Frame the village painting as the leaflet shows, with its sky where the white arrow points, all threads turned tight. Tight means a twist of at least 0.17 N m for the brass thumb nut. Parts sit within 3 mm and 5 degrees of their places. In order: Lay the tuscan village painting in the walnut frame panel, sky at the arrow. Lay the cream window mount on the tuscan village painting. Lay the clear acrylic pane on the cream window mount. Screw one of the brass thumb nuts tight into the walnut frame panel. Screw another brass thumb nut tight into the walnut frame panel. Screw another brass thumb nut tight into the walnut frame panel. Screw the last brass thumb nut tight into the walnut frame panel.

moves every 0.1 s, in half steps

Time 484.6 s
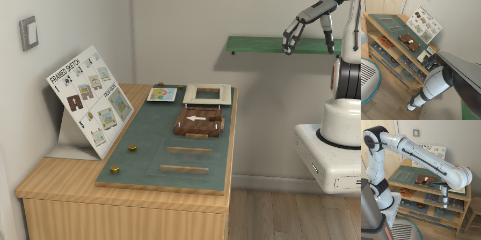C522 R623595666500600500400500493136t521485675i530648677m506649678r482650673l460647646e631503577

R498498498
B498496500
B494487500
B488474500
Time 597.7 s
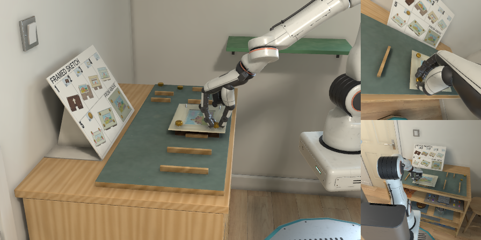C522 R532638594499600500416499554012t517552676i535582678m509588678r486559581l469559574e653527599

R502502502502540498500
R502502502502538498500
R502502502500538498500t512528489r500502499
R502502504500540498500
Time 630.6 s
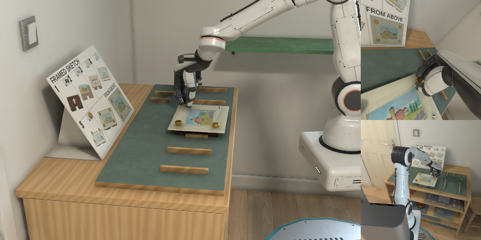C522 R506638643499600500453500588015t521549676i533584677m509586678r486557591l470556582e620529601

R502498498500538500500t502521493r500500496l501501496
R502498498500538498500i499492497r500500496l501501496
R502500498500538498500r500501496
R502500500500538498500t505519494r500501496l500501497
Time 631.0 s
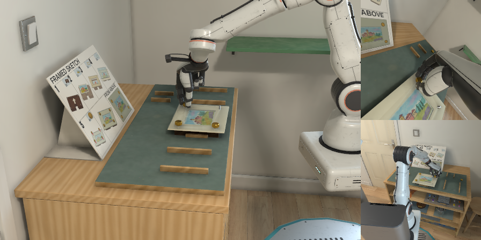C522 R506638643499600500481500598013t518550675i534583677m509586678r486557586l470557578e613531600

R502498500500538498500t506519494m499487494r500501496l500501497
R500498500500538498500
R500500500500536500500t507519493i497491497r500501496l500501497
R500500500500538500500
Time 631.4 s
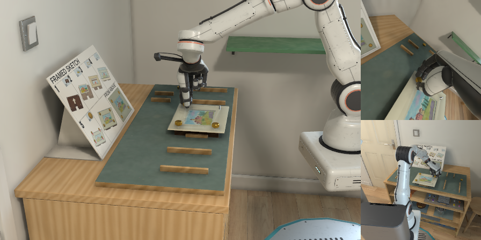C522 R506638643499600500509500600012t517550675i534583677m508585678r486558582l469558574e605534600

R502498500500538498500
R502500498498538498500t509519494r499502498l500501498
R502500498498534500500
R504500498500522500500
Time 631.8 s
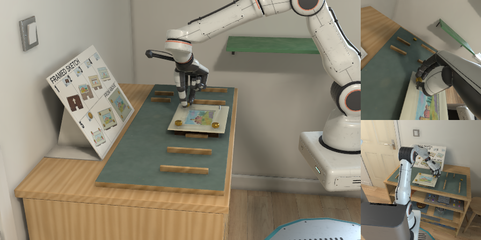C522 R506638643499600500534500594012t520551675i534583677m508587678r486560580l469559572e597538601

R504500498500508498500
Rt505517494m500485494r500502500
hold
Rt504512497i498494498m500489496r500501500
R506498498t501503499i499498499m500497498r500499500
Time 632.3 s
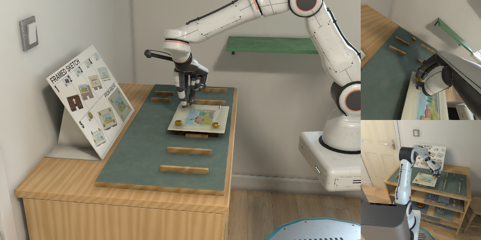C522 R506638643500600500535500594012t521551675i534583677m508587679r486561580l469559572e596539601

R506494498t500499500i500501500m499500500
R506492498t500499500i500501500m500501500
R504488500t500499500i500501500m500502500
R502478504t500498500i500501500m500503500
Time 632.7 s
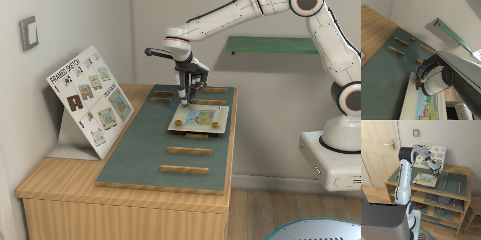C522 R506636643500600500536500593016t520550675i534585677m508589679r486560580l469559572e597539601

R499466514500496500500t500493501i500506500m500506500r500499502l500499502
R498468540500482500500t501492501i500507500l501496504
R496478568498466500500t501493501m501503499r500498509l500499506
R495488590498456500500r500498506l501499504
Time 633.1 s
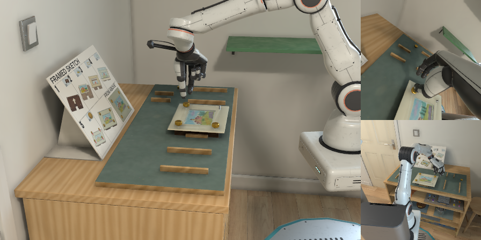C522 R505630653500600499519501598030t521542676i534592677m509594678r486558585l469557577e601537603

R495494600500448502500t500497501i499501501l501499508
R494498604502446502500t500498500r500500503
R495498602502446504500t500499500r500500503l501499506
R494496604502446504500r500500503
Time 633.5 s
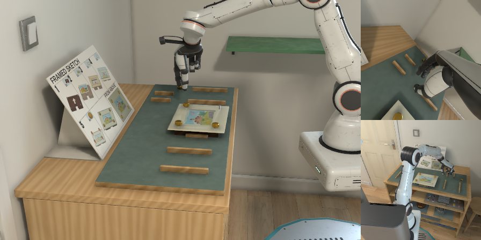C522 R503631675501600499478502598033t521539676i533593678m509594678r486557590l470555584e606535609

R495496602502446504500r500500503
R495496598502450504500i500501500r500500503
R495498592502454504500
R495496586502456504500
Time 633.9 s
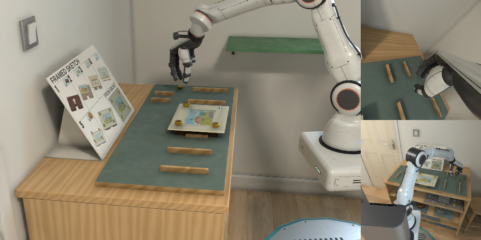C522 R502630696502600499444502583033t521540676i533594678m509594678r486557593l470555585e608536618

R498496580502460506500r500500501
R498498574502464506500
R498512570502468504500
R497528564502472504500
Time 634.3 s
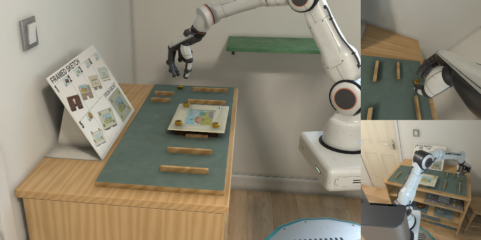C522 R501632711501600499424502565033t521539676i533594678m509594678r486557594l470555585e605541628

R498538542502482504500
R501536518
R502524504
hold
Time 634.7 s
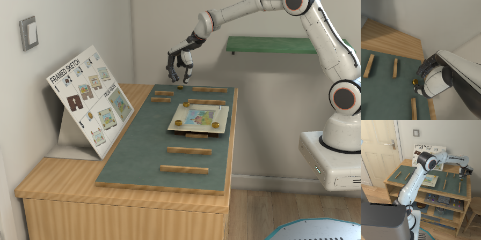C522 R500639716500600499420501561033t521539676i533594678m509594678r486557594l470555585e603544633

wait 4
R500496498
hold
hold
hold
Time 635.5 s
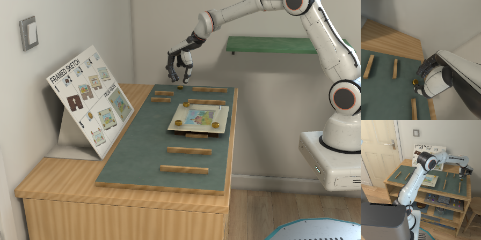C522 R500639716500600500421500561033t521539676i533594678m509594678r486557594l470555585e603544633

R502508498
R502518498
R502524500
R502522500
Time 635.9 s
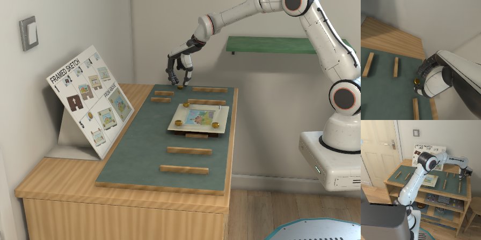C522 R500643716500600500421500561033t521539676i533594678m509594678r486557594l470555585e602545634

R504522498
R504520498
hold
hold
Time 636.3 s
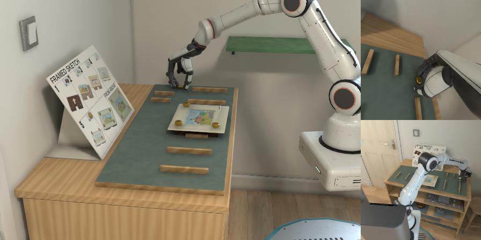C522 R500646716500600500421500561033t521539676i533594678m509594678r486557594l470555585e602546635

hold
Rt500505500i500494500m500495500
Rt500511500i500488500m500489500
Rt500501500i500498499m500499500
R502500498t501506499i500496499m500497499r500500498l500500498
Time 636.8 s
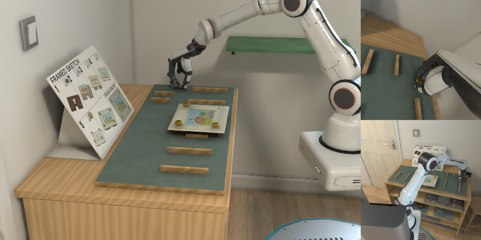C522 R500646716499600500421500561019t521546677i534586678m509587678r486557594l470555585e602546635

Rt501510497i499495498m500496498r500500496l501500496
Rt501515496i499491498m500492497r500500496
Rr500500496l501501496
Rt501508498i500497499m500496499r500500496l501501496
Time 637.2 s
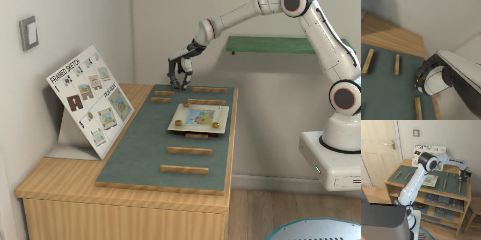C522 R500646716500600500421500561015t521549676i533584677m509586677r486557589l470556580e602546635

Rr500500496
Rr500501496l500501497
Ri499497499r499501496l500501497
hold
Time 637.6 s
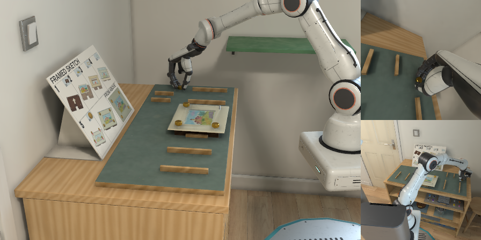C522 R500646716500600500421500561016t522548676i534585677m509587677r486558584l470557576e602546635

Rr499501496l500501497
R502488498
R502470496
R504446492500498500500r500502498l500501498
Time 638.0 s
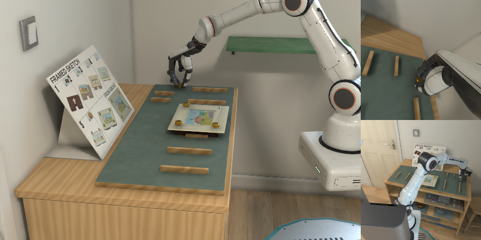C522 R500643716500600500421500561016t522548676i533585677m509587678r486558581l469558573e602545634

R507424488
R515428473500490500500r500502499l500501499
R529456445500474500500t501509498i499496499m499495498
R538484428500464500500t500508498
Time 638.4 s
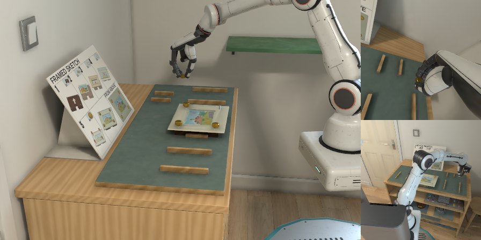C522 R505631707499600501413499550016t522549676i533585678m509587677r486560580l469559572e608539628

R538494424498464500500t500509498
R538498424498464500500t501510497i499495499m500494498
R538500424498462500500t501511496i499494498m500494497
R538500424496462500500t501512496i499493498m500493497
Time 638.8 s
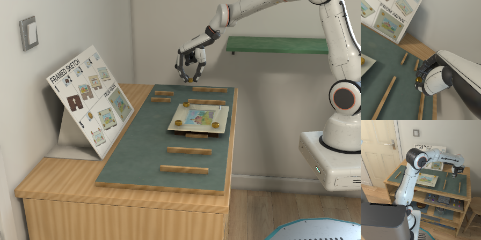C522 R512631691499600502403498524015t521549676i533585678m509586677r486560580l469559572e617533621

R538500424496462498500
R540500426496462498500
R538500426496462500500
R538500424496462500500
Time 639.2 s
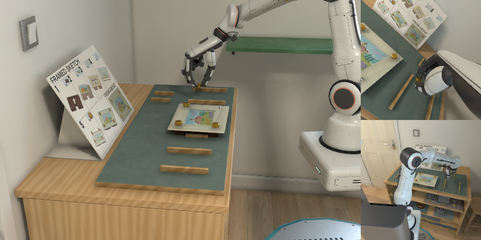C522 R520631675498600502400499495015t521549675i533584678m509586677r486560580l469559572e623530615

R538500424496462498500
R540500424496462498500
R540500424496462498500
R538500426496462498500
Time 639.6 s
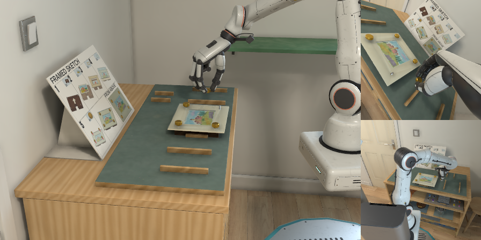C522 R529630658498600501406499467015t521549675i533584678m509586677r486560580l469559572e629528609

R536500424498462498500
R534500428498464498500
R534500432496466498500
R529508447496474498500
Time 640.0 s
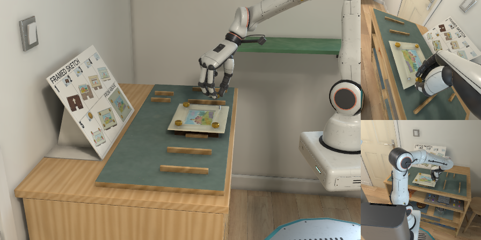C522 R535631645498600501416499446015t521549675i533584678m509586677r486560580l469559572e633527604

R520518461496484498500
R511520477
R507510490498498498500
Rt501510498i499495499m500494498
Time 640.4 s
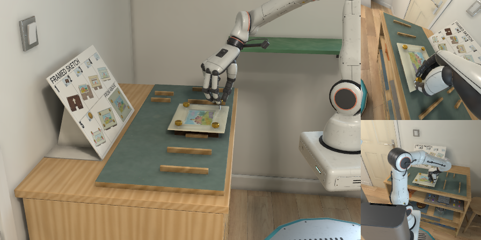C522 R538634639499600500420499440015t521549675i533584678m509586677r486560580l469559572e634527603

Rt500507499i499496499m500495499
hold
Rt501508498m500495498
R500500500
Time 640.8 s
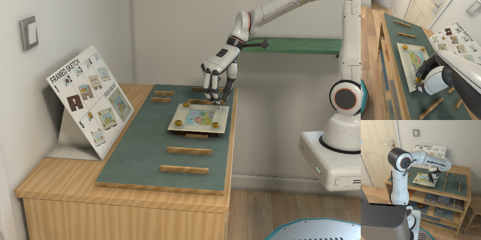C522 R538634639499600500420499440015t521548676i533584678m509586678r486560580l469559572e634527603

hold
R500500500
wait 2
R502504498
R504508496
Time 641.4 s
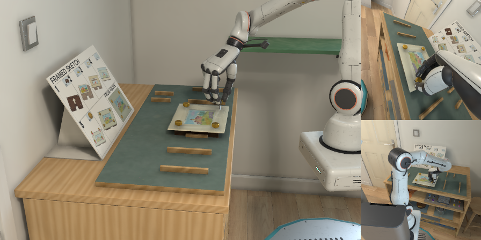C522 R538634639499600500420499440015t521548676i533584678m509586677r486560580l469559572e634527604

R502508496
R502506498
R502508498
R500506500
